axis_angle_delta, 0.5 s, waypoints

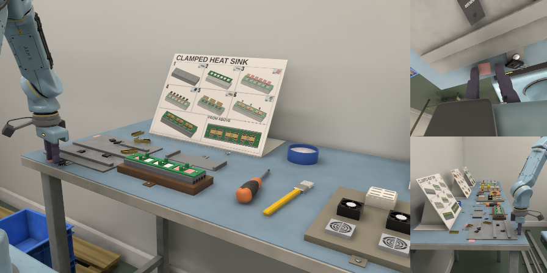R 378 200 7, 0 0 -100, -18 -98 0, 27. Base. Camera -156 -639 335, 81 52 -28, 54 -84 2

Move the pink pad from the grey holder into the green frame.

position: 0.0 0.0 -0.1; rotation: 0.22 -0.95 -0.21 0.1; gripper: 1.7
base: 0.0 0.0 0.0
